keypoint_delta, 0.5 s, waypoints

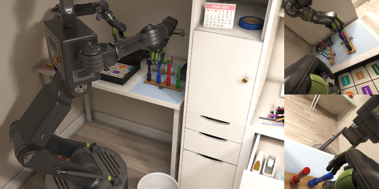R 91 865 1648, 0 100 0, -71 0 -71, 22, tips 15 28 124, 24 66 125, 7 65 125, -10 40 66, -22 39 60. L -134 813 1812, 0 100 -1, -97 1 26, 7, tips 15 -31 125, 15 -63 125, 6 -43 75, -10 -40 66, -22 -39 60. Base. Camera 1006, 0 55 84, 100 0 0

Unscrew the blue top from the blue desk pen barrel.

R501500499514500473481499524t500500500i500500500r500501499l500500500 L500500499496500502505500499t499500500i500500500m500500500r500500500l501500500 B500500500
